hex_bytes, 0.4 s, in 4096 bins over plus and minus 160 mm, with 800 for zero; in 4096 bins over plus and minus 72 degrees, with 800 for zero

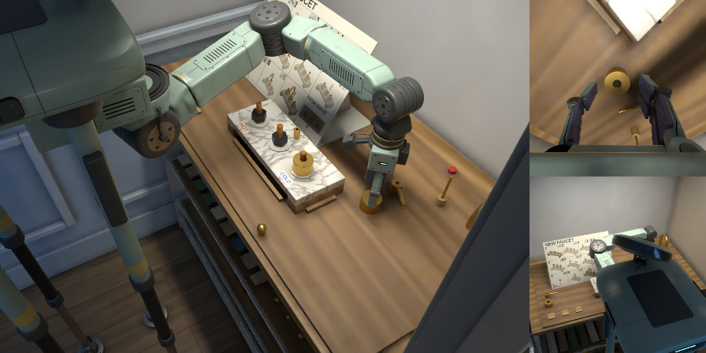R 241 762 671, 0 100 0, 26 0 97, 66. Base. Camera 838, 0 73 68, 100 0 0

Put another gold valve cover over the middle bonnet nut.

7FC7F995D800800800728800800800
